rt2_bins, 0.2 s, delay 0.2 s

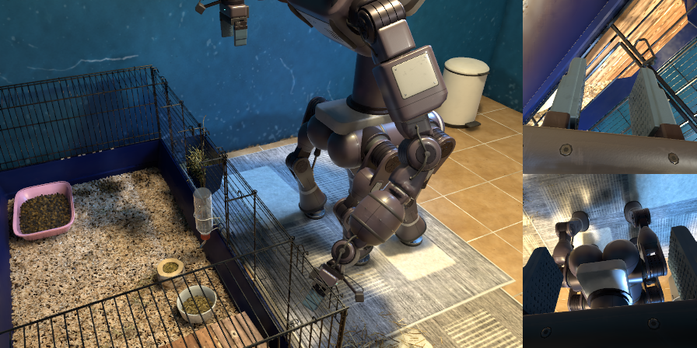R 539 -96 882, 0 0 -100, 0 -100 0, 94. L 568 499 291, 70 17 -70, 53 53 66, 40. Camera 1097 1265 1316, -37 -76 -54, -90 43 1

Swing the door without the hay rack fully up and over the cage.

0 128 128 128 128 128 128 0 136 120 126 143 128 103 171
